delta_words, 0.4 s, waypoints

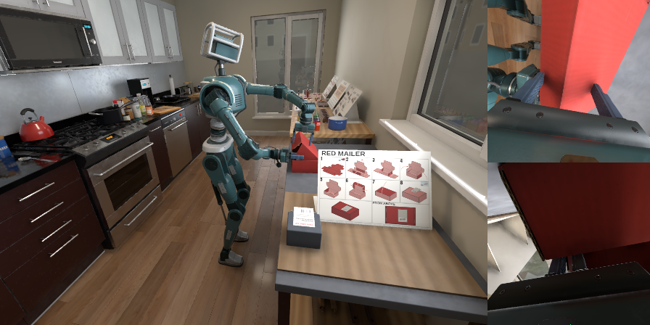R 311 547 1237, 97 4 -24, 24 -4 97, 11. L 323 488 1311, -12 99 2, 97 12 -22, 88. Base. Camera 648, -2 42 91, 100 6 0

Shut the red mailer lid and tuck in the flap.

R left 29 up 1 away 3 tipnear 2 ccw 2 tipleft 1 open 3 L right 2 down 7 away 1 tipnear 1 tipright 2 close 10 B500500500
